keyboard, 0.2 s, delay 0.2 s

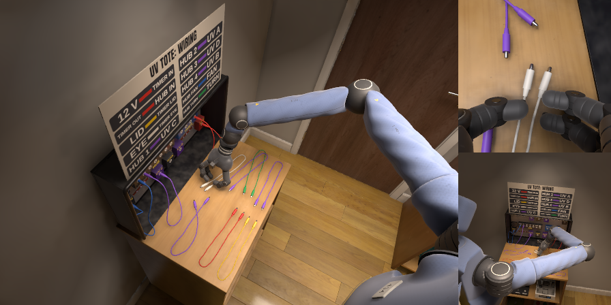R -1 1123 694, -27 93 -26, -78 -6 62, 15, tips 0 -19 158, 15 18 160, -15 18 160. Base. Camera 1132, 5 79 61, 100 -7 0

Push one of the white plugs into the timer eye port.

> a5 r1 s3
